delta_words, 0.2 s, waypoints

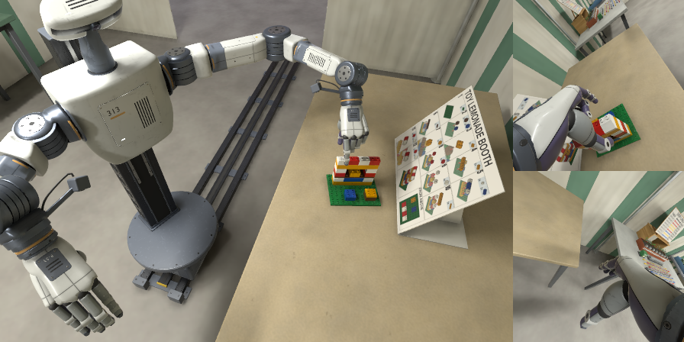R -311 564 199, 0 100 0, 71 0 -70, 96, tips 15 -12 123, 21 106 124, 4 106 125, -13 107 122, -28 104 102. L 241 680 655, 1 100 -9, -1 9 100, 53, tips 15 -2 124, 15 -95 125, 6 -44 71, -10 -41 61, -22 -39 55. Base. Camera 838, -3 76 65, 100 3 0

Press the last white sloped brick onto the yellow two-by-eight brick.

R right 0 L left 32 up 40 away 7 tipaway 0 open 1t501502501i500500500m500500503r500499503l501501503 B500500500
